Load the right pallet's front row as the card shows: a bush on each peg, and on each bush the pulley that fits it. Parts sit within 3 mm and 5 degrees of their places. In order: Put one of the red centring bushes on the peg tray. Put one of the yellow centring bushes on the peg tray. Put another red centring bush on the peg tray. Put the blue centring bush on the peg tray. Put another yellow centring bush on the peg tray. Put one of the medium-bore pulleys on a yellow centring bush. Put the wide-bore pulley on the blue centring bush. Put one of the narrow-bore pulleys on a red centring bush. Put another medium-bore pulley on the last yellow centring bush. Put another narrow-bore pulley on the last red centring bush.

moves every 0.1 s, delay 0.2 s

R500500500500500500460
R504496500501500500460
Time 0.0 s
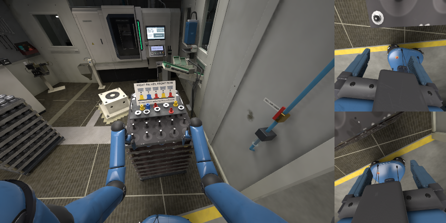C542 R544686364500600500600500493094e551644286 L429686357500600500600500493094e441650281

R511491501502500500460
R520485502504501500460
R529479504505501500467
R537474504507501500500
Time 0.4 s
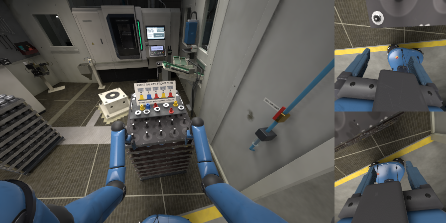C542 R549682364500600503600500492058e553644285 L429686357500600500600500493094e442650281

R543471505508501499500
R547473504508501499500
R550476503507502499500
R548480502506502499500
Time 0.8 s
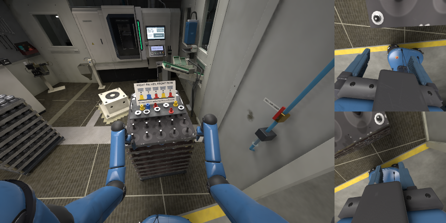C542 R567671366501599515600501491040e559645285 L428686357500600500600500493094e441650281

R543485501505501499500
R534490500503501499500
R525494499502501499500
R514497499
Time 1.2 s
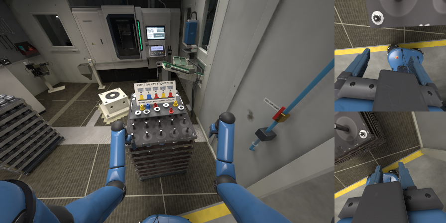C542 R584664367502598522599501489040e565644285 L428686357500600500600500493094e441650281

hold
R501499500
hold
hold
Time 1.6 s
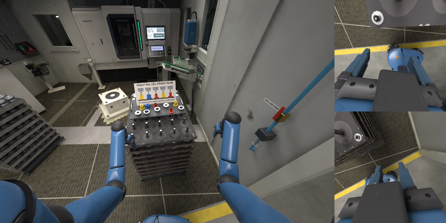C542 R589663367503597523599500488040e569643285 L429686357500600500600500493094e441650281

B501500501
B504500504
R499500500 B508501507
B512502510
B516502514
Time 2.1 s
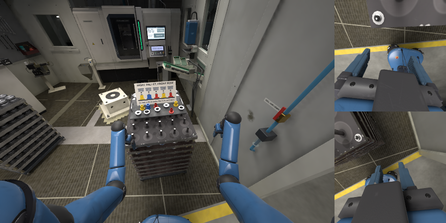C542 R589663367503597523599500488040e568643286 L428686357500600500600500493094e441650282

B520503518
B523503520
B526504522
B528504525
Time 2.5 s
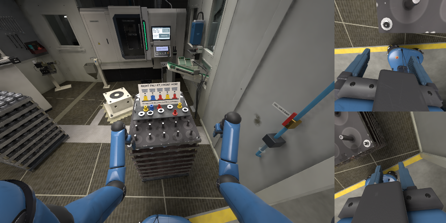C542 R589663367503597523599500488040e568643287 L428686357500600500600500493094e441650283

B530505527
B532504529
B534505530
B535505530
